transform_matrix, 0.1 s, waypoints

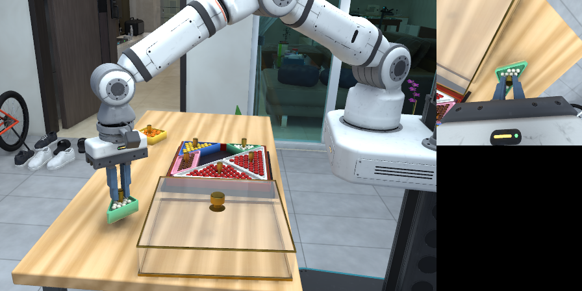R 619 415 70, 0 0 -100, 68 74 0, 14. Camera 313 1089 460, 14 -92 -36, -99 -17 3
matrix: -0.737 0.676 0.001 0.619 0.676 0.737 0.000 0.415 -0.001 0.000 -1.000 0.070; gripper: 0.014

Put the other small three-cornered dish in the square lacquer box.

matrix: -0.737 0.676 0.000 0.611 0.676 0.737 -0.001 0.397 -0.001 0.000 -1.000 0.117; gripper: 0.000
